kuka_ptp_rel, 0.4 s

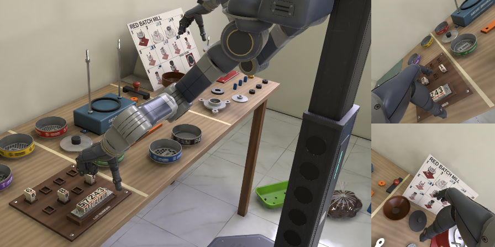R joints 13 42 -5 99 8 -104 -3, 553 -248 251, 0 0 -100, 100 0 0, 96, tips 15 -12 123, 21 106 124, 4 106 125, -13 107 122, -28 104 102. L joints 16 39 83 99 -2 -106 -92, 290 513 83, 0 0 -100, -100 -8 0, 96, tips 15 12 123, 23 -106 124, 7 -106 125, -10 -40 66, -21 -39 60. Torso joints 629. Base. Camera -370 1111 742, 49 -73 -48, -81 -59 7

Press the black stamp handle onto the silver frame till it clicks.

L: PTP_REL {A1 -8.61, A2 -1.81, A3 3.87, A4 4.36, A5 1.54, A6 0.76, A7 2.82}
L: GRIP(67.1)
L: SET_thumb({thumb_x 0.1, thumb_y -21.0, thumb_z 1.9})
L: SET_index({index_x -0.2, index_y 18.4, index_z 1.3})
L: SET_middle({middle_x -0.2, middle_y 16.8, middle_z 0.2})
